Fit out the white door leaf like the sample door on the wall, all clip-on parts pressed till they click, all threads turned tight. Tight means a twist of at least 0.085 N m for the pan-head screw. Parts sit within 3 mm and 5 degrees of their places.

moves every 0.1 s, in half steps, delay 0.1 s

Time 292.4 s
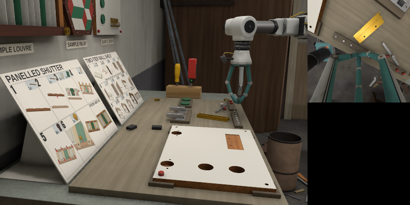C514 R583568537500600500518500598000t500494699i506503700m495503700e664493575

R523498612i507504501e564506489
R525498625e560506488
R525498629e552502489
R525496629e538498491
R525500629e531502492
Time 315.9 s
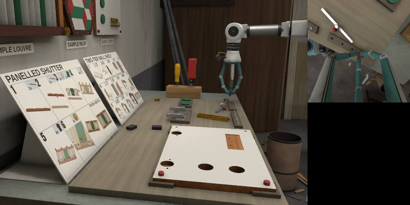C514 R591571599500600500518500598010t500488699i510506700m490505700e677494572

R424488389e434498513
R425494387e432500511
R425498387e424500510
R422498388e414502508
R422496388
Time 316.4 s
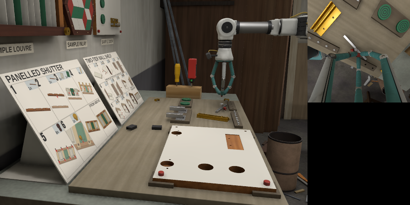C514 R577568579500600500518500598010t500488699i510506700m490505700e665493575

R425496387
R427498387
R425498387
R422498388
R424498389
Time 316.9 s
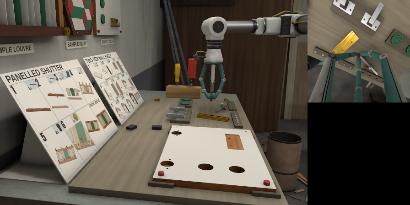C514 R558568552500600500518500598010t500488699i510506700m490505700e645492575

R426498389
R427496387
R427496387i496496498m504498498
R426496389
R426498389
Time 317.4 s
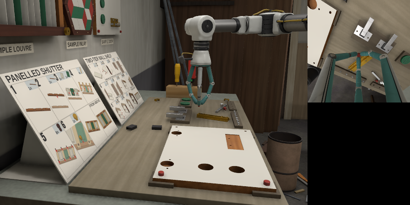C514 R543568531500600500518500598010t500488699i510506700m490505700e620491570

R426498389
R426500389e397496440
R433508398e406494437
R442516409
R459526434
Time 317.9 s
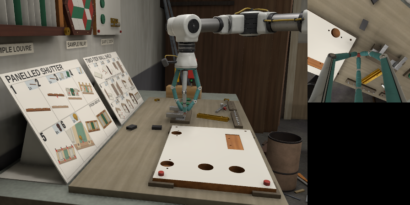C514 R525569505501600500518500598010t500488699i511505699m490505699e597490557

R475532458
R489526480
hold
hold
hold
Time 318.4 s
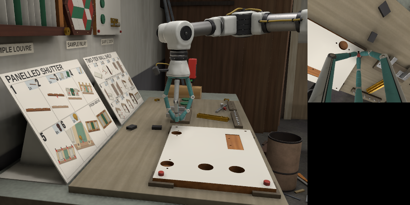C514 R519574496500600500518500598010t500488699i511505699m490505699e589491550

Rt500504498i495498498m503498499
hold
hold
R506496501
hold
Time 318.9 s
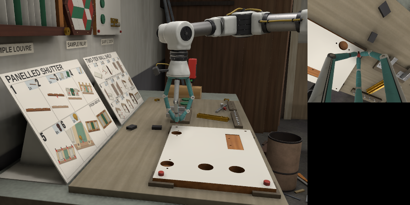C514 R519574496500600500518500598010t500489699i510506699m490505699e589491550

hold
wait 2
R502498498
R501502496
R501508496
R499510496
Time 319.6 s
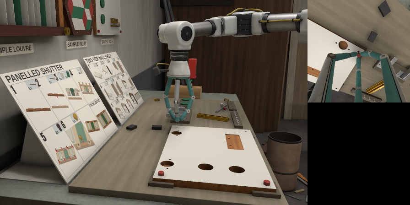C514 R519575496500600500518500598010t500489699i510506699m490505699e589491551

R499510496
R499510496
R501512496
R502512498i496496498m505498498
R504512499
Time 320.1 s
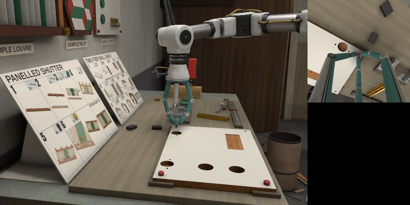C514 R518578496500600500518500598010t500489699i510506699m490505699e588492550

R504510499
R502506498
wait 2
Rm504497499
Rt500501500i498499500m502499500
Rt500499500i501500500m500501500
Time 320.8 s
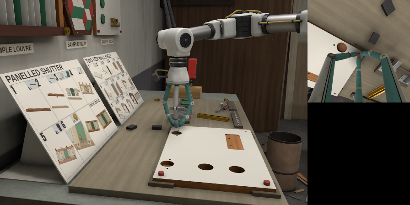C514 R518580496500600500518500598010t500489699i510506699m490506699e588493550

Ri501500500m499501500
Rt500498500i501501500
Rt500499500
Ri501500500
R502490498m499500500
R502480498
R502478498m499501500
R504484499t500499500i501501500m499501500
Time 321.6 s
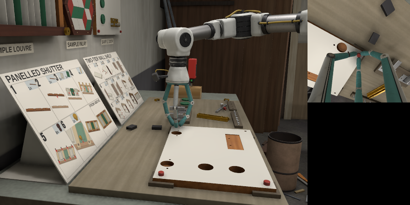C514 R518579496500600500518500598014t500486699i512507699m488507699e588493550

R504492499m499501500
Rt500499501
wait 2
Rt500505500i496498500m504497500
Rt500506500
Rt500506500i496498500m504498500
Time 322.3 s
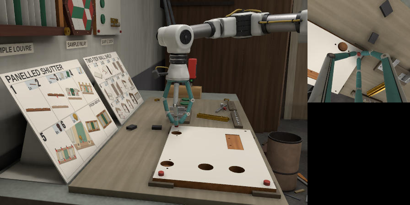C514 R518577496500600500518500598017t500485700i513507699m487508699e588492550

Rt500506500i496498500m504498500
Rt500506500i496498500m504498500
Rt500505500i496498500m504498500
R504498499i496497500m504497500
R504500501t500502499i499499499m501499499
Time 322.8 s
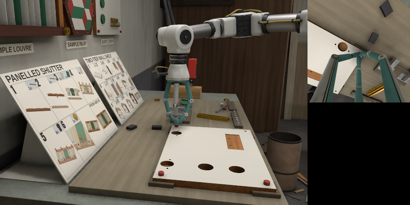C514 R518577496500600500518500598000t500496700i506504700m494504700e588492550

R504506501t500507497i494496497m506496497
R504514501m507496497
R504520501t500510497i490494496m510494496
R504528501
R504532503
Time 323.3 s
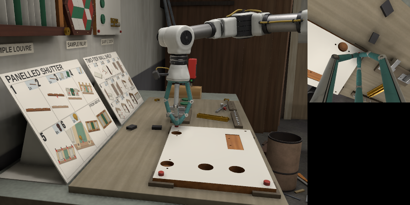C514 R518578496499600500518500598000t500496699i505504699m495504699e588493550

R502534502
R503534505
hold
R503526505
R503514505
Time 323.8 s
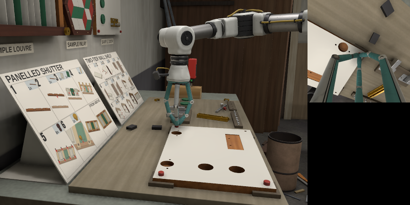C514 R518578495499600499518501598000t500497699i505505698m495505699e588493550

R503500505
R503482505
R503474505
hold
R505484497t500509496i490493496m511493496
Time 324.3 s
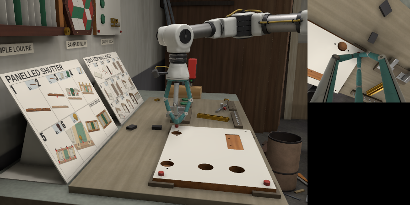C514 R518576496500600500518500598000t500497700i505504699m495504699e589493550

Rt500510496i488492495m512492495
Rt500511495i487491494m513491494
Rt500512495i486491494m515490493
Rt500513494i484490493m516489492
R504492503i485490493
R504476513t500504497i493495496m507495496
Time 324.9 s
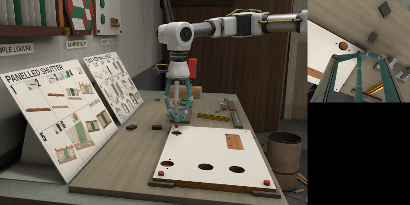C514 R518575496500600500518500598000t500497699i505504699m496504699e589492550

R506460533t500490499i506503499m494502499
R509456566t500482500i514508500m486508500
R511466598t500484501m486508501
R514480621i509505501
R513494625
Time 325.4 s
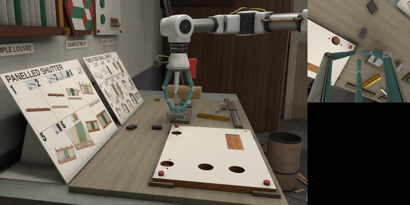C514 R519568508500600500518500598029t500479699i518511699m482511699e594491555

R515506615m500499500
R511516598i500499500m500499500
R509522568502498500500
R506526541
R506518517
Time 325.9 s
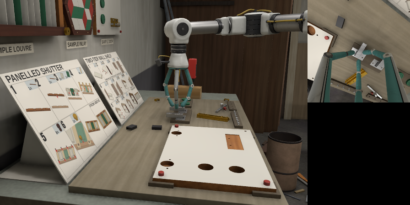C514 R521571530500600500518500598030t500478699i519511699m481511699e604491562

R503508505500500500500
hold
hold
Rt500497500i502502500m498502500
hold
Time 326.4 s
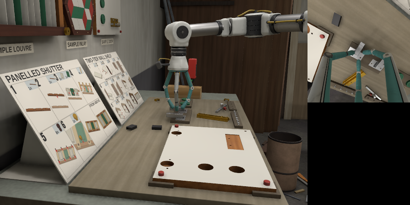C514 R522573532500600500518500598030t500478699i519510699m481510699e605492563

hold
hold
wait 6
R502512500
R500528500
R500536500
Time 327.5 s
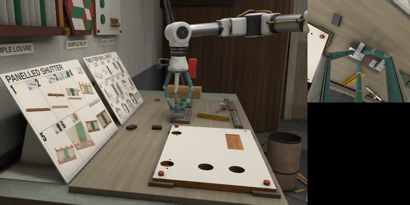C514 R521574532500600500518500598036t500475699i521512699m479512699e605492562

R502532500
R502518498
hold
hold
hold
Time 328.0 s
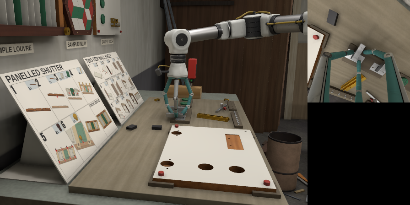C514 R521580532500600500518500598036t500475699i521512699m479512699e605493562

Rt500503501i497498501m503498501
hold
Rt500504501m503498501
Rt500505500i496497500m505497500
Rt500506499i496497500m505497499
Rt500506499i495497500m505497499
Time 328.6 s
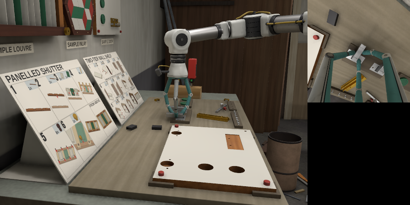C514 R521580532500600500518500598025t500480701i516510700m484509700e605493562

Rt500508498i495497499m505496499
Rt500508498i494496499m505496499
Rt500508498i494494498m505495498
Ri495493498m506494498
Ri496491498m505493498
Rm504493498
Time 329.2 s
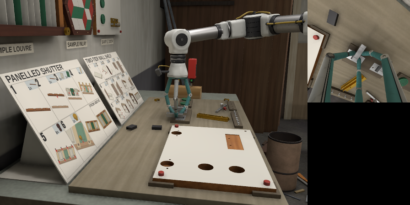C514 R521580532500600500518500598020t500482700i513509700m487508700e605493562

hold
hold
R502488498
R502480498
R503466496
R501456490
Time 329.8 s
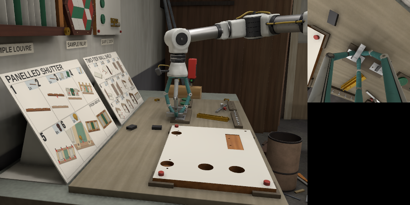C514 R521579532500600500518500598019t500481701i513508700m488507700e605493562

R499448466
R493446436e470486484
R487456403e455486472
R482470382e445488462
R481484370e434492453
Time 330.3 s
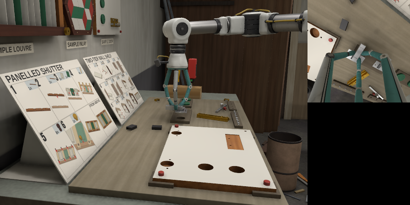C514 R520570523500600500518500598019t500481701i513508700m488507700e601491560

R482492366
R482496366
R480496366
R482498366
R482496366
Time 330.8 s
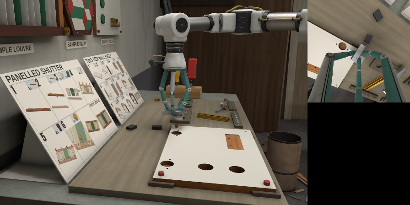C514 R515568498500600500518500598019t500481701i513508700m488507700e586489548

R482496366
R480496368
R482498368
R482498368
R482496366
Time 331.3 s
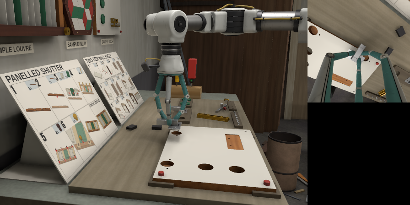C514 R511568470500600500518500598019t500481701i513508700m488507700e572490530

R480496366e453498399
R480496366
R481500370
R484508383
R488516399
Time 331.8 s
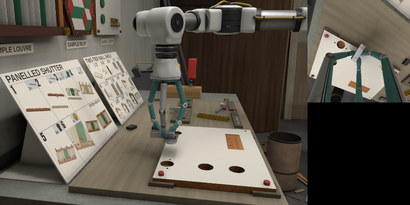C514 R505568438501600500518500598019t500481701i513508700m488507700e561489507

R492524428
R496526457
R498520482
hold
R502500498
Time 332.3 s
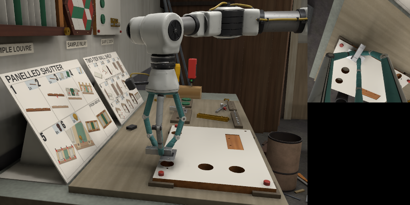C514 R503573423501600500518500598019t500481701i513507700m488507700e558492493

hold
hold
R502498498
R500504498
R500508498
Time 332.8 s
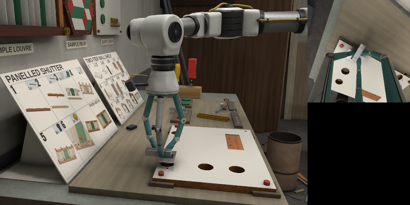C514 R503574423500600500518500598019t500481701i513508700m488507700e558493493

R500510498
R500510498
R500510498
R502512498
R502512498
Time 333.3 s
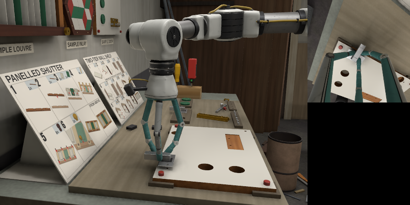C514 R502577423500600500518500598019t500481701i513507700m488507700e558494493

R504512499
R502508498
hold
hold
Rt500497499i503502499m497502499
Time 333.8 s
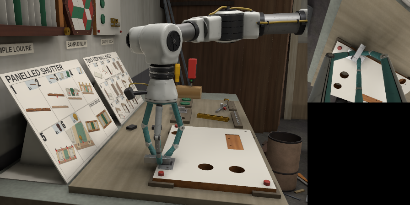C514 R502579423500600500518500598019t500481701i513508700m488508700e558495492

Rt500498499
Rt500498499
Rt500496499i505502500m495502500
Rt500494501i506503501m494503501
Rt500496501
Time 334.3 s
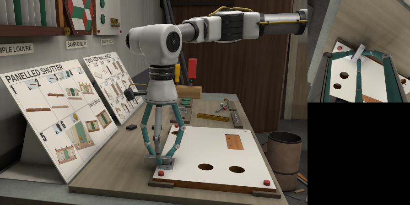C514 R502579423500600500518500598030t500476699i518510700m483510699e558495492

Rt500499500i502501500
Rt500502499
R504498501m499500500
hold
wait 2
R502488498
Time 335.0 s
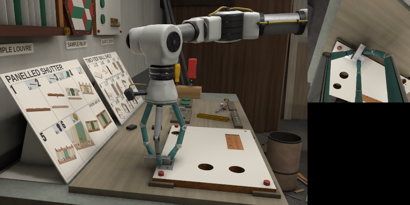C514 R502579423500600500518500598036t500475699i521512700m479512700e558495492

R502478498
R502466498
R505458505
R510452530
R514452562
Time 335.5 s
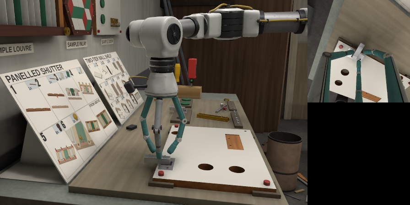C514 R502574424500600500518500598036t500475699i521512700m479512700e558493493

R519462595
R522476618
R525488631
R526494635
R528496635e552496610
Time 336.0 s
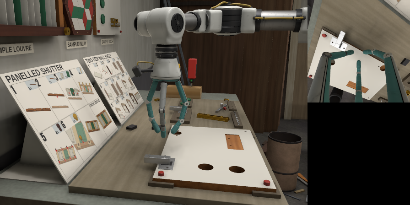C514 R506568446500600500518500598036t500475699i521512700m479512700e563490512

R528496633e556494605
R526496633
R526498633
R526498633
R526498633
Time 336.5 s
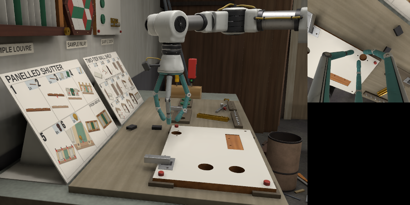C514 R511568475500600500518501598036t500475699i521512700m479512700e575489535

R528498635
R526496635
R526496635
R526496633
R528498633
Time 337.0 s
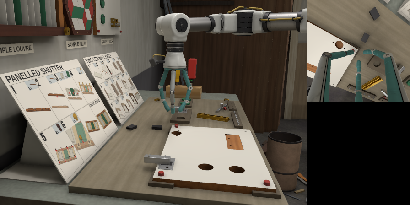C514 R516568505500600500518501598036t500475699i521512700m479512700e590490552

R528498633
R526498633
R526496633
R526498633
R527500631
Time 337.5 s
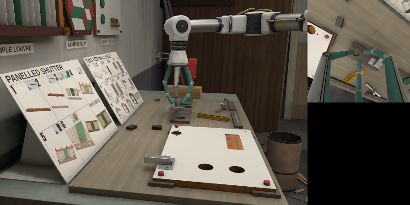C514 R522568534500600499518501598036t500475699i521512700m479512700e605491562

R526506621
R522514606
R516522575
R510526546
R507520521
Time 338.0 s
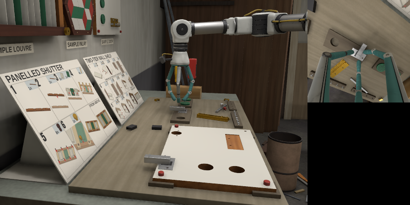C514 R525571556500600499518501598036t500475699i521512700m479512700e615491567

hold
hold
hold
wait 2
R503512496
R503526496
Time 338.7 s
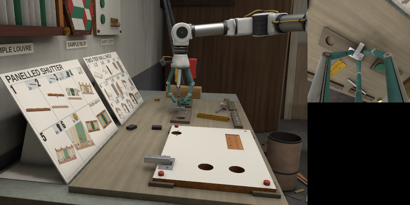C514 R526574559500600500518500598036t500475699i521512700m479512700e615491568

R503534496
R502530498
R504518499
hold
hold
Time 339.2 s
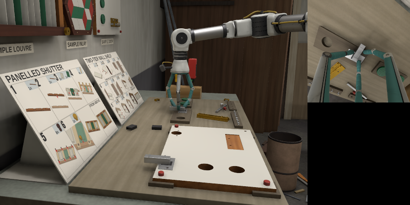C514 R526580559500600500518500598036t500475699i521512700m479512700e615492567

hold
Rt500503501i496498501m504498501
hold
Rt500504500i496498500m504497500
Rt500505500i495497499m505497499
Rt500505500i495497499m506497499
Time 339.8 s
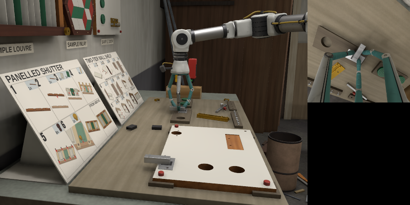C514 R526580559500600500518500598028t500478700i517510701m483510701e615492567

Rt500505499
Rt500507498i495496499m505496499
Rt500508498i495495499m505494499
Rt500508498m505493498
Ri495493498m504492498
Ri496492498m503492498
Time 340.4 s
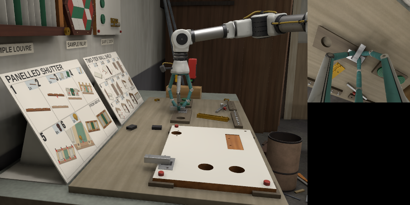C514 R526580559500600500518500598019t500482700i513508700m488508700e615492567

hold
hold
R502490498
R502480498
R503464496
R502454488
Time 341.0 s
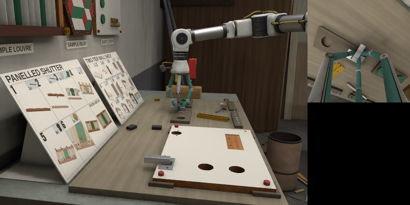C514 R526580559500600500518500598019t500481700i512507700m488507700e615492567

R497446461
R489444430
R484456399
R480472380
R480486368
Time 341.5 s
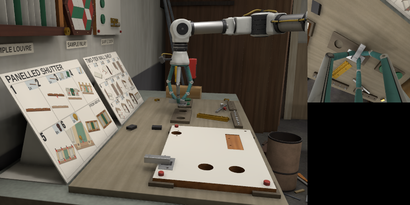C514 R524569549500600500518500598019t500481700i512507700m488507700e613491566

R480494366
R480496364
R480496364e433490459
R480496364e434484455
R480496366
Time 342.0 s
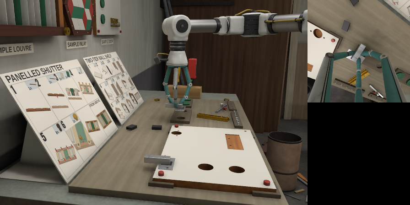C514 R519568521500600500518500598019t500481700i512507700m488507700e600492559

R480498366
R482500368
R482508378
R486516395
R490524426
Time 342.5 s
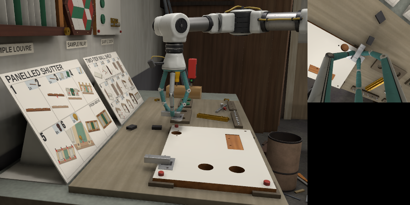C514 R514569493500600500518500598019t500481700i512507700m488507700e585490547

R494526455
R499520478
hold
hold
hold
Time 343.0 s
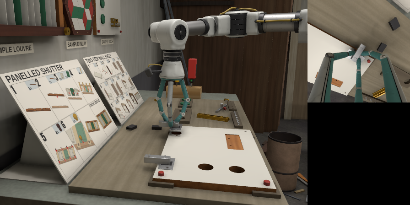C514 R513574483500600500518500598019t500481700i512507700m488507700e580492541

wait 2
R504500499
R504506499
R504510499500498500500
R502512500
R502510498
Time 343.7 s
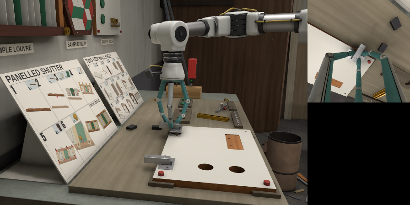C514 R513575482500600500517500598019t500481700i512507700m488507700e580492541

R502510498
R504512499
R504512499
R504508499
R502502498
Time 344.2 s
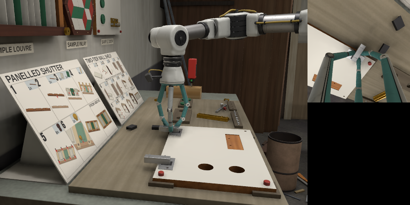C514 R513578483500600500517500599019t500481700i512507700m488507700e580493541

hold
hold
Rt500496499i503502499m497502499
Rt500497499
Rt500497499
Rt500495500i505502500m495503500
